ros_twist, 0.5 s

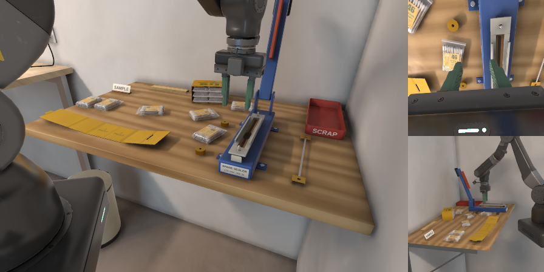R 483 252 104, -1 1 -100, 83 -56 -1, 47. Base. Camera 291 -281 309, 18 86 -47, 98 -20 1

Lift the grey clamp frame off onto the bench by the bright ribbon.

twist: {linear: {x: 0.005, y: -0.153, z: -0.054}, angular: {x: 0.00, y: 0.00, z: 0.00}}
gripper: {position: 0.047}
cmd_vel: {linear: {x: 0.000, y: 0.000}, angular: {z: 0.000}}
